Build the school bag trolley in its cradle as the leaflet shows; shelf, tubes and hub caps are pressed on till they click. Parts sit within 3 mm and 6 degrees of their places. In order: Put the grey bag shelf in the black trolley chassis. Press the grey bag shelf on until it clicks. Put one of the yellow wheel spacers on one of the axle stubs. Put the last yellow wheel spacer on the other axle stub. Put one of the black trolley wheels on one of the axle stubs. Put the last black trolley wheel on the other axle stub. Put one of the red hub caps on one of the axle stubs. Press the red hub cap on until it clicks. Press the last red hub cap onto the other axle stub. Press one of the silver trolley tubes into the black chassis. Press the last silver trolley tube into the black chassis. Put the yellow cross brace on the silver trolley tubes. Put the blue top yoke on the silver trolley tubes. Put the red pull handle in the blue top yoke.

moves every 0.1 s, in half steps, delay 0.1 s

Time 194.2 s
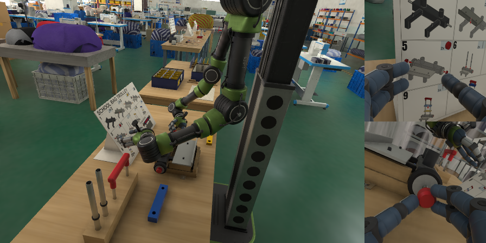C530 R502660499479498402415450519013t500484644i512515646m488514646e551585541 L448636445426537556554484582040t500529645i512472646m488472647e554586429

R496500467
R496500472495504501500
R498500480
R499498483
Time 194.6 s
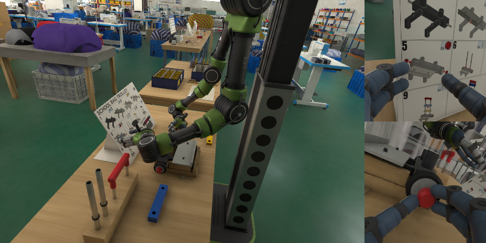C530 R502660495476496403416450522013t500484644i512515646m488514646e550585540 L448636445426537556554484582040t500529645i512472646m488472647e554586429

R499498486
R499498486
hold
hold
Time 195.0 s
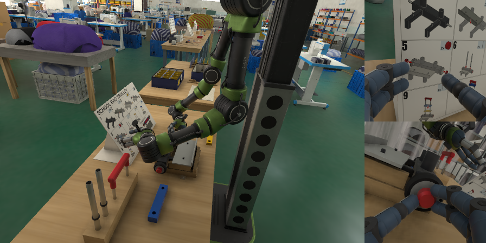C530 R501660492476495403416450523013t500484644i512515646m488514646e550585539 L448636445426537556554484582040t500529645i512472646m488472647e554586429

hold
hold
R502500497t500524489i500476488m500478489
R501500494t500525488i500475487m500477488
